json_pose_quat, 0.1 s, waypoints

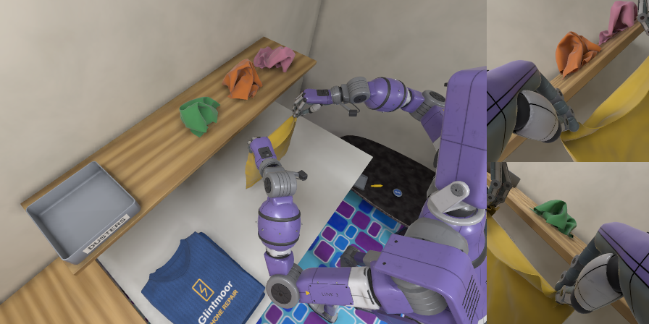R 584 -143 1123, 42 33 -84, 67 52 54, 0, tips 16 41 124, 21 50 126, 3 47 126, -13 47 122. L 582 83 1122, 45 -28 -85, -72 45 -53, 0, tips 12 -58 119, 20 -49 122, 2 -61 125, -13 -53 121. Base. Camera 288 509 1826, 36 -42 -83, -76 -65 0
{"right": {"position": [0.584, -0.143, 1.123], "rotation": [0.121, 0.423, 0.862, 0.251], "gripper": 0.000, "thumb": [0.016, 0.041, 0.124], "index": [0.021, 0.050, 0.126], "middle": [0.003, 0.047, 0.126], "ring": [-0.013, 0.047, 0.122]}, "left": {"position": [0.582, 0.083, 1.122], "rotation": [0.133, -0.464, 0.842, -0.242], "gripper": 0.000, "thumb": [0.012, -0.058, 0.119], "index": [0.020, -0.049, 0.122], "middle": [0.002, -0.061, 0.125], "ring": [-0.013, -0.053, 0.121]}, "base": [0.000, 0.000, 0.000]}

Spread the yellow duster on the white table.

{"right": {"rotation": [0.118, 0.424, 0.862, 0.250], "gripper": 0.001, "thumb": [0.022, 0.083, 0.098], "index": [0.018, 0.023, 0.111], "middle": [0.006, 0.034, 0.118]}, "left": {"position": [0.581, 0.082, 1.122], "thumb": [0.021, -0.084, 0.100], "index": [0.019, -0.033, 0.113], "middle": [0.005, -0.048, 0.119]}, "base": [-0.001, 0.000, 0.000]}
